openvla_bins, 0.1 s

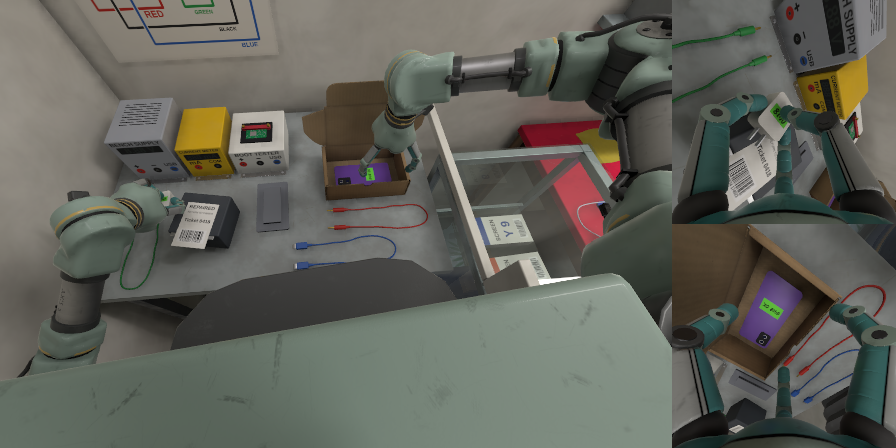R 118 -160 681, -3 32 95, 13 94 -31, 111, tips 0 -64 147, 55 32 146, -55 31 147. L -392 -58 622, -20 -27 94, -20 -93 -31, 25, tips 0 4 145, 26 -15 146, -24 -14 146. Base. Head -10 62. Camera 649, 0 -46 -89

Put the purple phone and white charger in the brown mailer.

142 130 122 141 124 124 193 128 129 128 127 128 128 129 128 128 146 123 130 128 129 130 17 128 128 128 128 128 128 128 128 128 128 128 128 128 128
